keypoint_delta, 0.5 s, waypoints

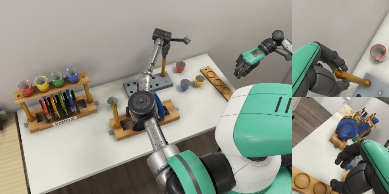R 462 961 864, -31 94 -16, -83 -34 -44, 30, tips 15 24 124, 23 69 126, 6 69 125, -10 40 66, -21 39 59. L 105 928 963, 0 100 0, -12 0 -99, 13, tips 15 -31 125, 24 -59 125, 6 -58 126, -10 -40 66, -22 -39 59. Base. Camera 1946, 1 80 60, 100 -2 0

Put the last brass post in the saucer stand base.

R500500501496499497504502501t500500500i500501500m500500501r500500500l500500500 L502466490501501514498501488t500489496i499505498m500503497r500500494l501499496 B500500500
